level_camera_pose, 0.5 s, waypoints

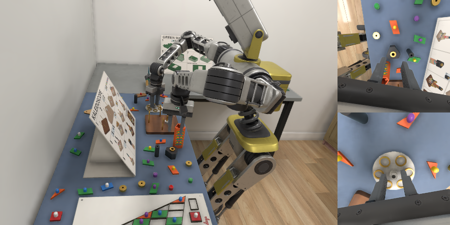R -24 647 1221, 0 100 0, 62 0 79, 32. L 73 524 797, -1 100 0, -99 -1 11, 34. Base. Camera 675, 4 49 87, 100 -9 0
R494662555500600500562500579032 L518631449499600500401499511034 B500500500

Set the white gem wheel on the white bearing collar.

R494663555500600500562500579032
